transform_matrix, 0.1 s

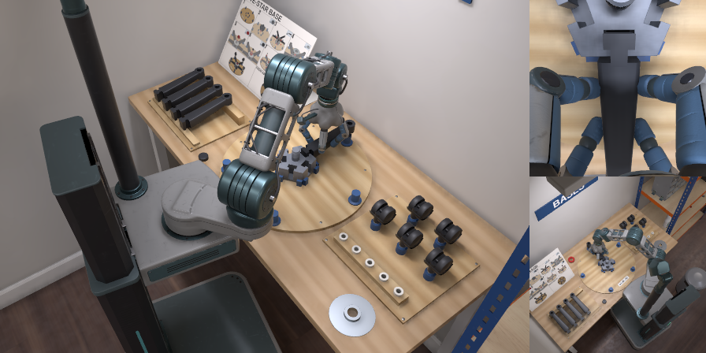R 538 156 70, -1 2 -100, 56 83 2, 50, tips 0 -34 156, 37 0 156, 0 34 156, -32 0 156. Base. Camera -83 -820 1130, 27 63 -73, 91 -41 -1
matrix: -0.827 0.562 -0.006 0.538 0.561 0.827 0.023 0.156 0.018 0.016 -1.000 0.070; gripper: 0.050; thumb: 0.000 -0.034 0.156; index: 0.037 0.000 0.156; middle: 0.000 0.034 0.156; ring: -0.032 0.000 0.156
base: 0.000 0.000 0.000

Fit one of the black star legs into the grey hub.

matrix: -0.827 0.562 -0.004 0.538 0.561 0.827 0.024 0.156 0.017 0.017 -1.000 0.057; gripper: 0.035; thumb: 0.000 -0.004 0.141; index: -0.011 0.002 0.127; middle: -0.001 -0.014 0.125; ring: 0.014 0.002 0.125
